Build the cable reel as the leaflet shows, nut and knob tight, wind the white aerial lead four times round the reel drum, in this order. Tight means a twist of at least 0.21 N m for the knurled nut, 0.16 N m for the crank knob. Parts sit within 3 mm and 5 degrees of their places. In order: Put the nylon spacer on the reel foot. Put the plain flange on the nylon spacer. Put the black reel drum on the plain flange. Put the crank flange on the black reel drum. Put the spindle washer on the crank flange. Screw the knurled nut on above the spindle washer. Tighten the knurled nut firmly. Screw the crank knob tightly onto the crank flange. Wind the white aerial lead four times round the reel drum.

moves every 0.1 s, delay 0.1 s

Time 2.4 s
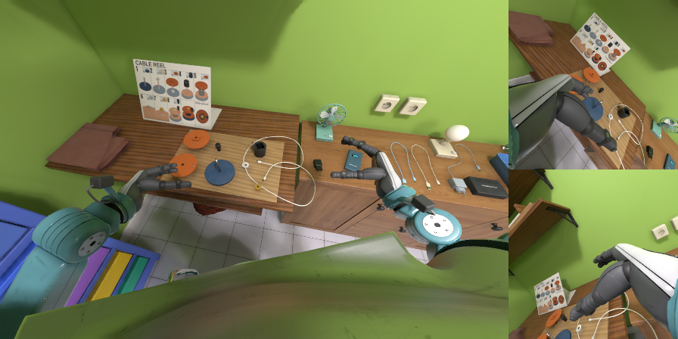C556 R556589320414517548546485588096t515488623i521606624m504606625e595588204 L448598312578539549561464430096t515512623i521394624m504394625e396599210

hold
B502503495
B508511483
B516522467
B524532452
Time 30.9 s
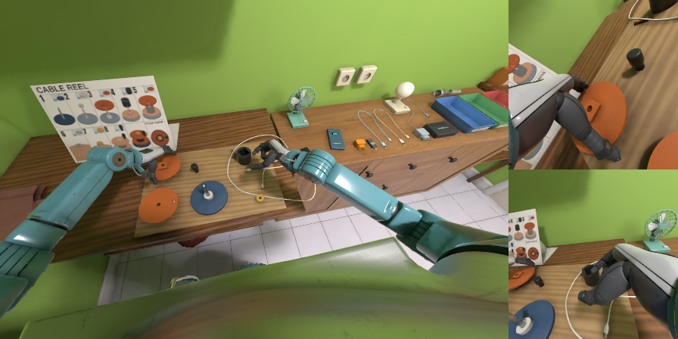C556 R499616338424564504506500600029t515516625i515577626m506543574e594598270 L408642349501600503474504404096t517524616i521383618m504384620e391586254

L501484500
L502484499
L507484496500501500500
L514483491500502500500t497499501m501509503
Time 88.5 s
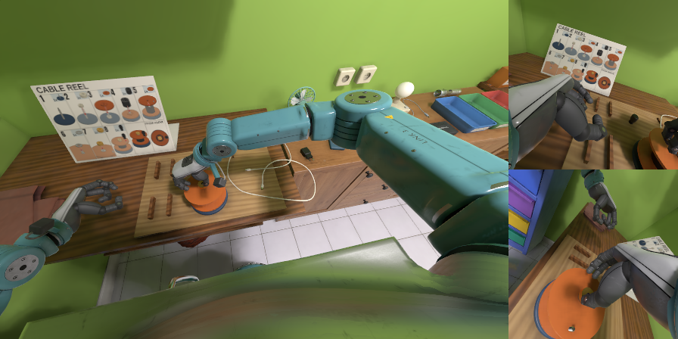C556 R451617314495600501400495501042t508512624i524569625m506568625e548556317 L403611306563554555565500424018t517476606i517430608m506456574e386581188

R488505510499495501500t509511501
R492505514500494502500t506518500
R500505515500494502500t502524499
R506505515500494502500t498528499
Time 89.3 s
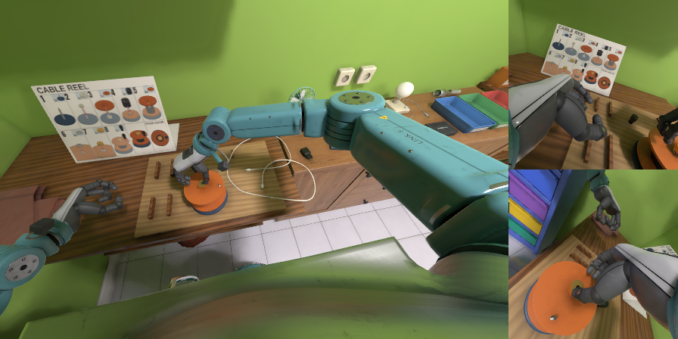C556 R452617320497600499401497485037t527517624i524569625m506568625e546556317 L403611306563554555565500424018t517476606i517430608m506456574e386581189

R508507493501497499500t490515496
R506508498501499496500t491511497
R503508500t492507498
Rt493502500
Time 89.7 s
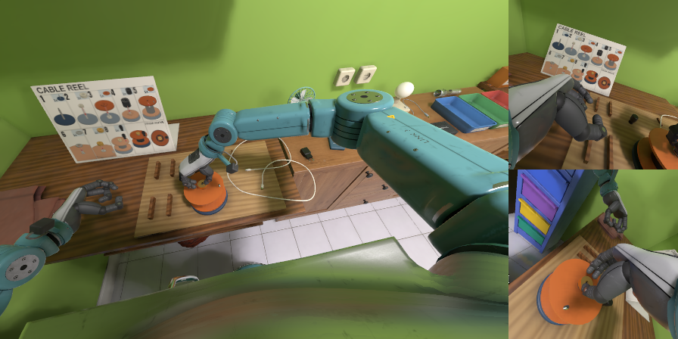C556 R456618318499600500402499480022t516532621i524569625m506568625e549556317 L403611306563554555565500424018t517476606i517430608m506456574e386581188

Rt494499501
Rt495497501
Rt496495502
Rt497493502
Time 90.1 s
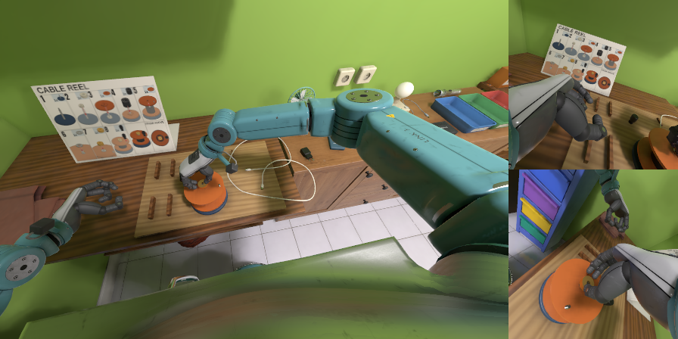C556 R456618317500600500402500480022t513532622i524569625m506568625e549556317 L403611306563554555565500424018t517476606i517430608m506456574e386581189

R500506501t498491502
R496504495499500503500t499490502
R492502488499500505500t499488502
R489503486499500504500t502490502
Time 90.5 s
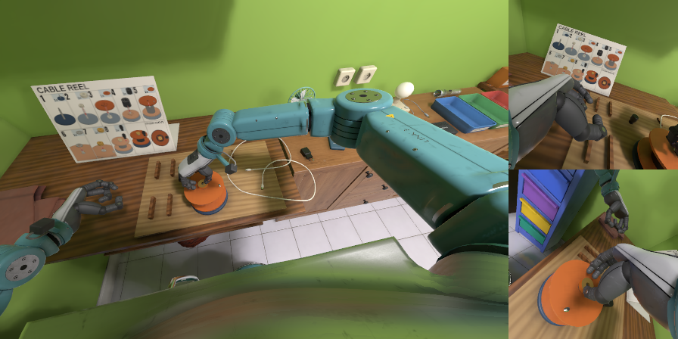C556 R455617316499600500402499480027t511527623i524569625m506568625e549556317 L403611306563554555565500424018t517476606i517430608m506456574e386581188

R486504489t505494501
R483504496t508499501
R483504502t511506501
R487504509t511513501
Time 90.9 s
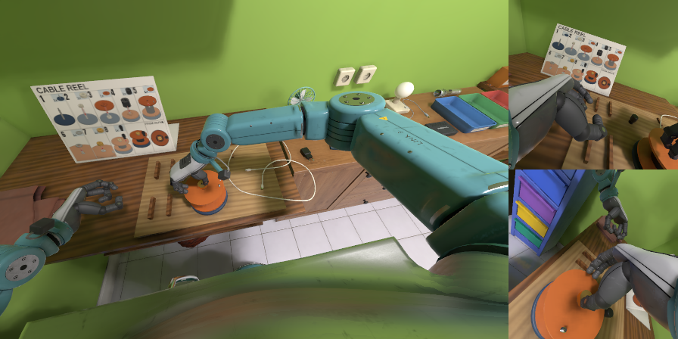C556 R450617313496600500402496480047t507507624i524569625m506568625e545557316 L403611306563554555565500424018t517476606i517430608m506456574e386581188

R492505514t509521500
R498505515t505526499
R505505515t500530498
R511505511t498531497
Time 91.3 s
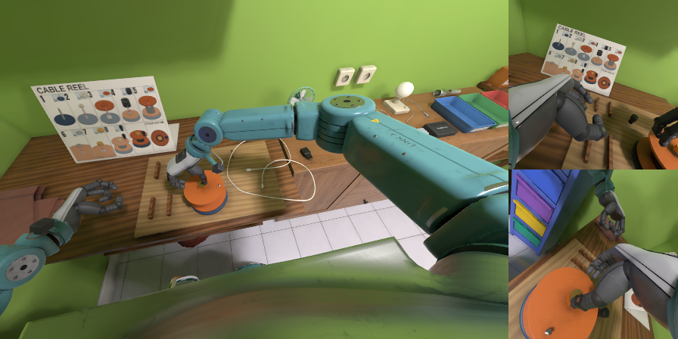C556 R448617318497600500402497480051t523503624i524569625m506568625e541557315 L403611306563554555565500424018t517476606i517430608m506456574e386581189

R514505505t496529496e517502503
R513505496t494525496e517500503
R509505489t492519497
R503504484t491515497
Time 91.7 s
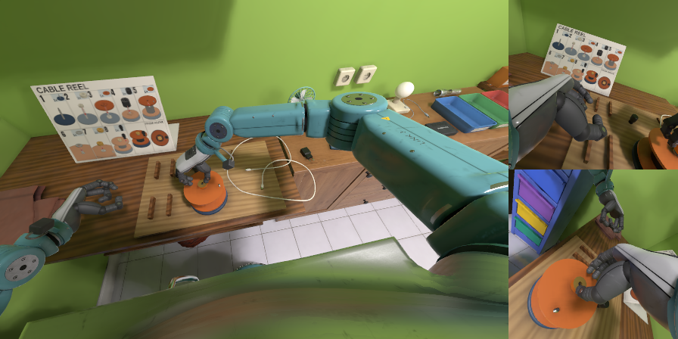C556 R454617319496600500402496480030t522524623i524569625m506568625e548557316 L403611306563554555565500424018t517476606i517430608m506456574e386581188

R496504482t495511498
R488504484t499509498
R482504488t503509498
R480505494t508513498
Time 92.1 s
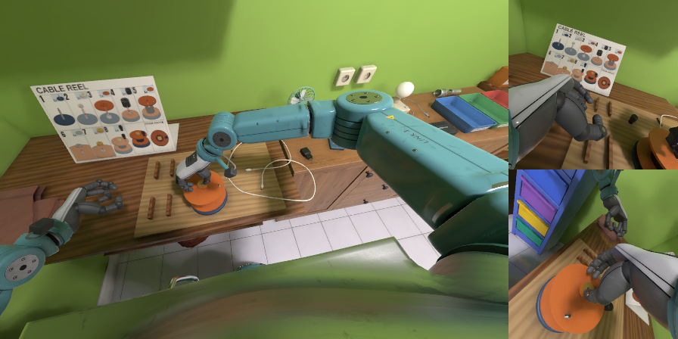C556 R454617314496600500402496480032t507522624i524569625m506568625e548556317 L403611306563554555565500424018t517476606i517430608m506456574e385581188

R479505500t510518498
R483505507t511525497
R488505512t509531496
R495505514t506535496
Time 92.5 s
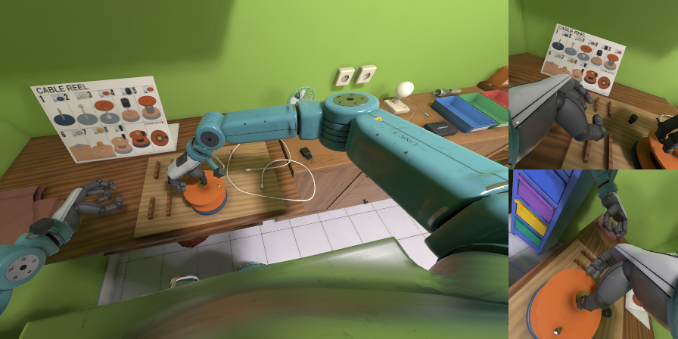C556 R448617315498600500402498481049t513505624i524569625m506568625e542557316 L403611306563554555565500424018t517476606i517430608m506456574e385581188

R501505514t501537495
R507505510t497537494
R511505504t493535494
R511506496e517502502
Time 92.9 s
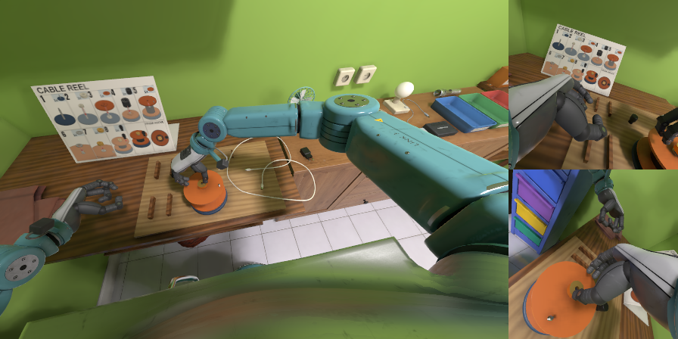C556 R451617320498600499402498480039t525515625i524569625m506568625e544557316 L403611306563554555565500424018t517476606i517430608m506456574e385581189

R508506489t492524494e514500502
R501505484t494519494
R495505482t497515495
R487504483t502513496
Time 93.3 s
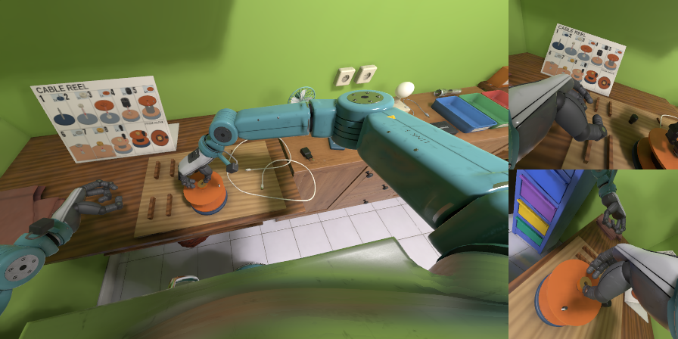C556 R455617317496600500402497480025t511529623i524569625m506568625e550556317 L403611306563554555565500424018t517476606i517430608m506456574e386581188

R481504486t507513497
R478504493t509515497
R478505500t512521496
R482505506t512527495
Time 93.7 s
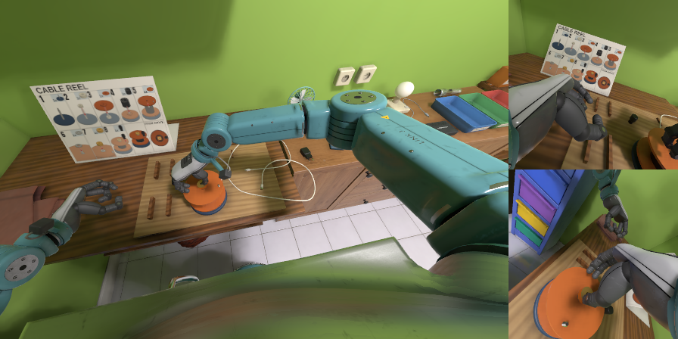C556 R451617314497600501402497481041t506513624i524569625m506568625e545556316 L403611306563554555565500424018t517476606i517430608m506456574e385581188

R486505511t510533495
R494505513t507536494
R501505513t502539493
R507505509t498539493
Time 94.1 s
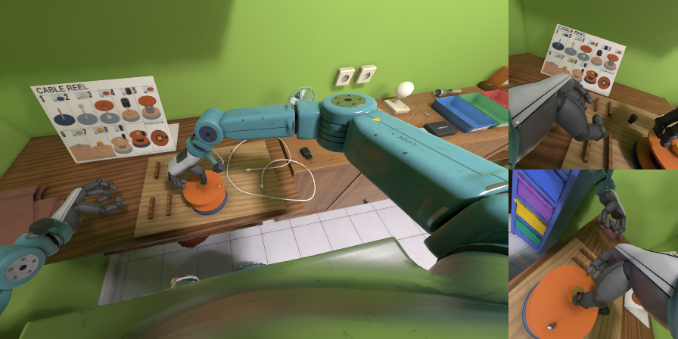C556 R448617318498600500402498480047t522507625i524569625m506568625e542557316 L403611306563554555565500424018t517476606i517430608m506456574e385581188

R510505504t494537492
R509505497t492532492
R507506491e513500501
R505507493500500499500t492521493e505498501
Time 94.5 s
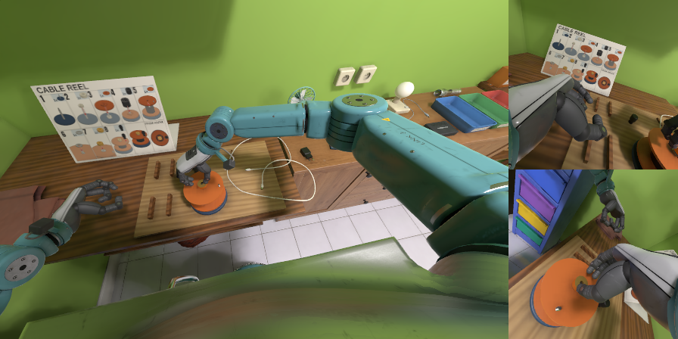C556 R454617319497600500402497480027t522527623i524569625m506568625e548557316 L403611306563554555565500424018t517476606i517430608m506456574e385581188

R503509497501500497500t495517494
R500508499501500497500t496512496
R498507500500500499500t497507498
Rt498504499
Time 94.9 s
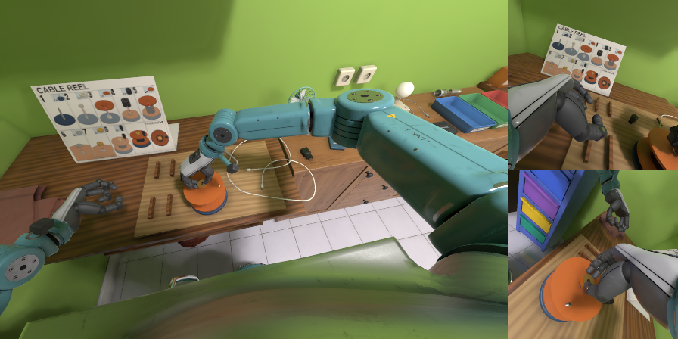C556 R457618318501600501402501480018t514536621i524569625m506568625e549555317 L403611306563554555565500424018t517476606i517430608m506456574e386581188

Rt498501500
R497506500t498498501
R494503493499500503500t499496501
R490500486499500506500t499495502
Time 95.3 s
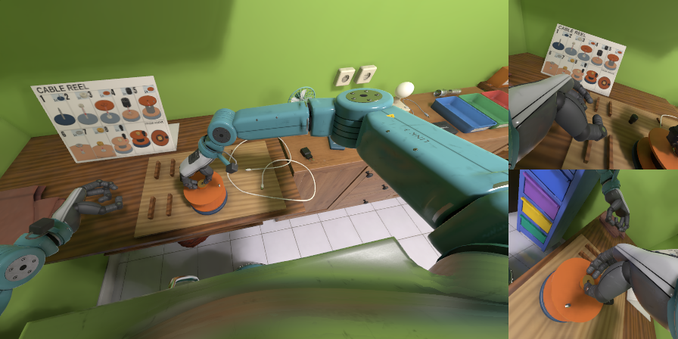C556 R456618317501600501402501480021t514533621i524569625m506568625e549555317 L403611306563554555565500424018t517476606i517430608m506456574e386581188

R487501485t501495502
R483502488t505499501
R481503494t509503500
R481503501498500501500t512510500
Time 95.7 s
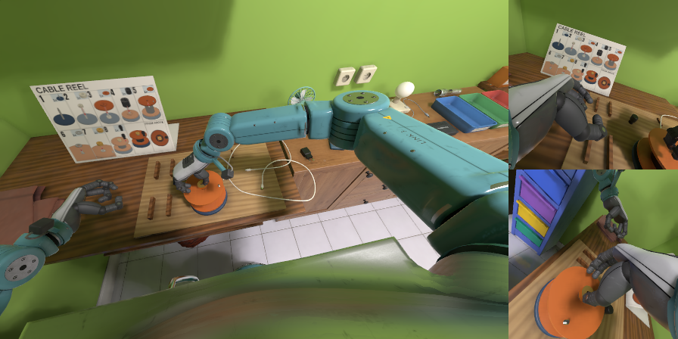C556 R452617313496600501402496480039t506515624i524569625m506568625e547556316 L403611306563554555565500424018t517476606i517430608m506456574e386581188

R485503508t512517499
R490504512t510524499
R497504513t506529498
R504504513t502533497
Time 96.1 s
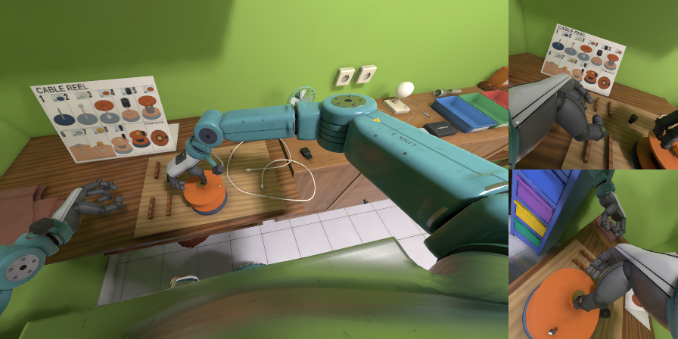C556 R447617317497600499402497480051t519503625i524569625m506568625e541557315 L403611306563554555565500424018t517476606i517430608m506456574e385581188

R510504510t499534495
R513504504t494532494
R511504497t492527494e517500502
R508504490e514498502
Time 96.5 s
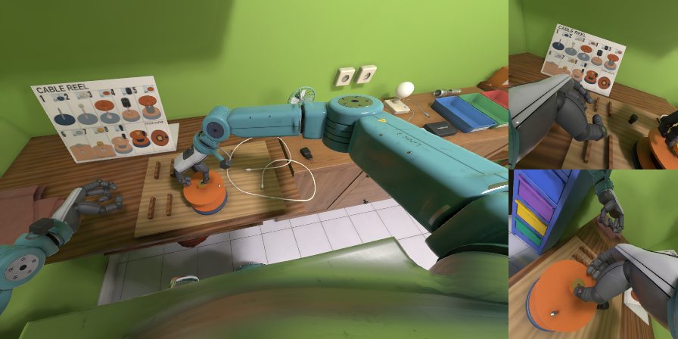C556 R452617320497600499402497480033t525521624i524569625m506568625e546558316 L403611306563554555565500424018t517476606i517430608m506456574e386581188

R502503485t493517495
R495503483t496513496
R488502483t500510497
R482502485t504510498
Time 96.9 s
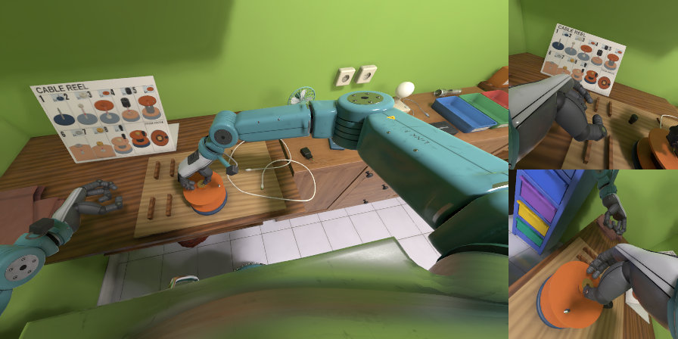C556 R455617315496600500402496481027t510527622i524569625m506568625e550556316 L403611306563554555565500424018t517476606i517430608m506456574e386581188

R478503492t508513498
R478503499t512518498
R482504506t513525497
R487504511t511531496
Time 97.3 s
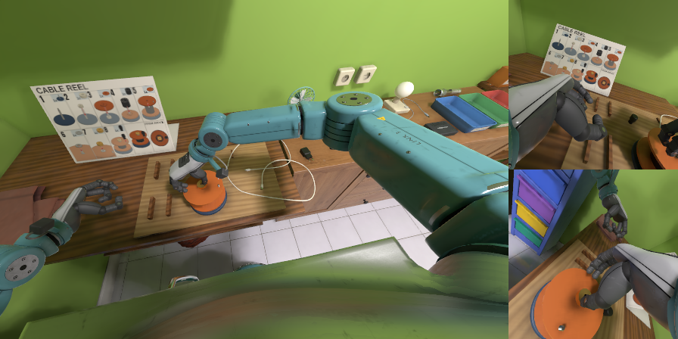C556 R449617314497600500402497481046t509508624i524569625m506568625e543557316 L403611306563554555565500424018t517476606i517430608m506456574e385581188

R495504513t508536494
R501504513t503539493
R507505509t499540492
R510504503t497537491
